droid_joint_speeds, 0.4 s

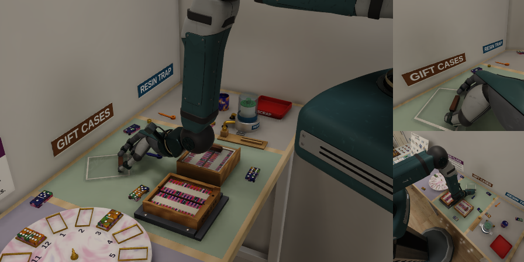R joints -22 79 97 -56 65, 613 261 17, 33 72 -61, 91 -42 0, 33, tips 15 14 125, 15 79 125, 6 44 70. Torso joints 820. Base. Camera -210 597 599, 72 -49 -50, -57 -82 0

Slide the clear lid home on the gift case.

[0.00, -0.11, 0.10, 0.00, -0.04, 0.86, 0.000, 0.032, 0.000, 0.000, -0.034, 0.000, 0.000, -0.001, 0.006, 0.000, 0.000, 0.000, 0.000]
